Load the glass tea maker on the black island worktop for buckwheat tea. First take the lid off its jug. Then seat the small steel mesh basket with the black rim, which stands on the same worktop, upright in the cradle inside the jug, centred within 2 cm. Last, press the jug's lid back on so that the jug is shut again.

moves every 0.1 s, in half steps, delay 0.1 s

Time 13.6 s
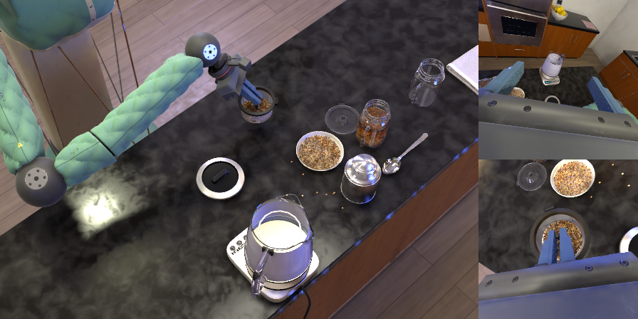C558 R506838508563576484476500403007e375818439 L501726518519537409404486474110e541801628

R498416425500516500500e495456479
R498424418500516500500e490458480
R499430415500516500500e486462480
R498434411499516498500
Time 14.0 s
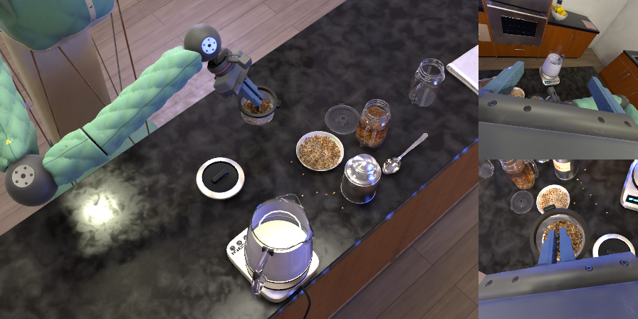C558 R506820493560577478465500406007e373807434 L501726518519537409404486474110e541801628

R498440408499516498500
R499446402500516500500
R498448401500516500500
R498456401500514500500
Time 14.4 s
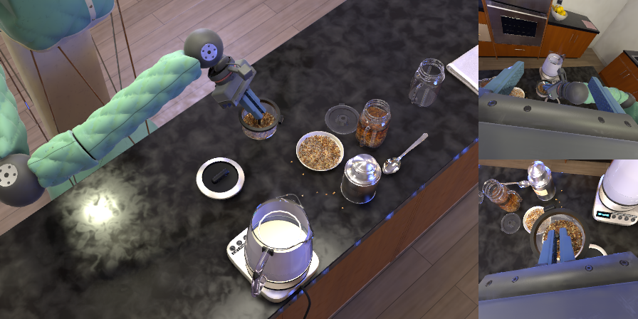C558 R507808472557577471455500411007e369800430 L501726518519537409404486474110e541801629

R497458396499514498500
R497462396499512498500
R498466394500512500500
R499472395500510500500
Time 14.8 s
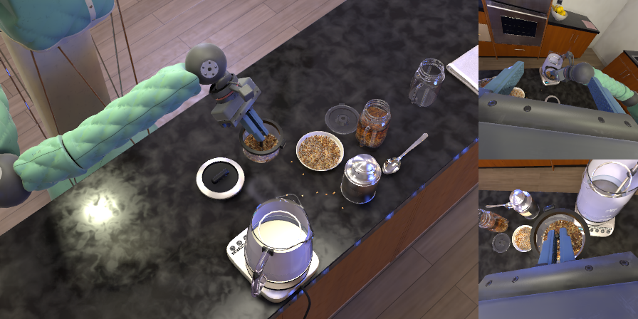C558 R507799450554577465446500416007e364794427 L501726518519537409404486474110e541801629

R499476398499508498500
R499482398499506498500
R497486406
R498490428500502500500
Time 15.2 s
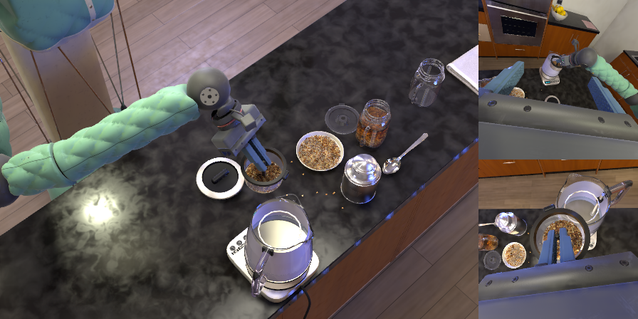C558 R507795427552577462441500419007e360790425 L501726518519537409404486474110e541801629

R496492453
R498494480497502500500
hold
hold
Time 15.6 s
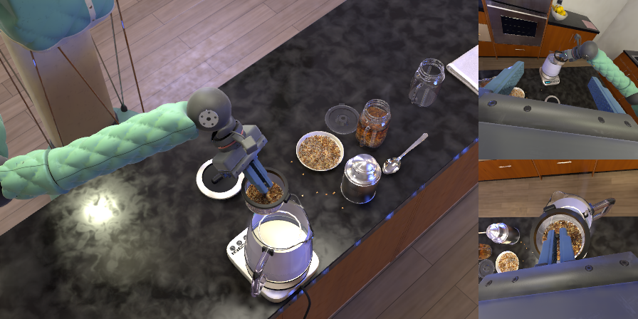C558 R507794416551577461440500420007e359789424 L501726518519537409404486474110e541801629

hold
R506498484500500497500
R517502466
R527508451498500497500
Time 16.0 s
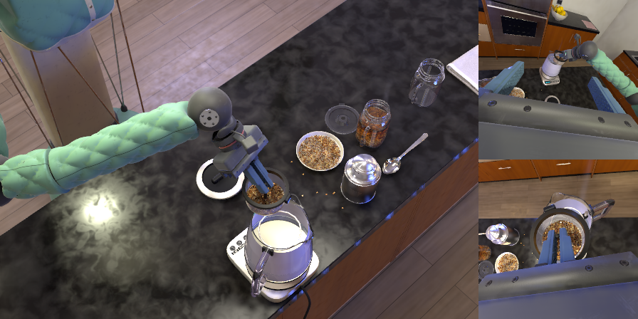C558 R508794414551576461439500420007e359789424 L501726518519537409404486474110e541801629

R532514448497500495500
R521532463
R507546483
R498546497499500498500
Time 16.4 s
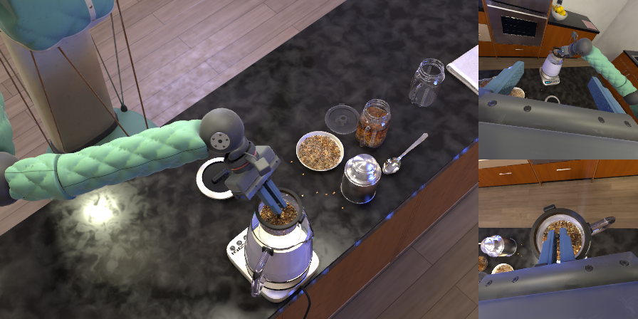C558 R515799405553575460439500420007e363790426 L501726518519537409404486474110e541801629

R494540499
R496534501
R497534502
R497534502
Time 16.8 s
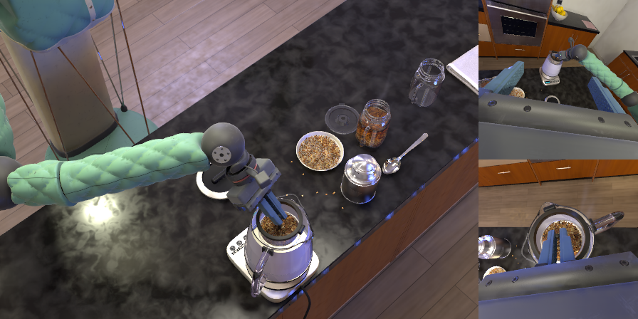C558 R515809404553574460439500420007e361796426 L501726518519537409404487474110e541801629

R498530501501500502500
R499528498502500503500
R499524498503500505500e520502508
R497512500
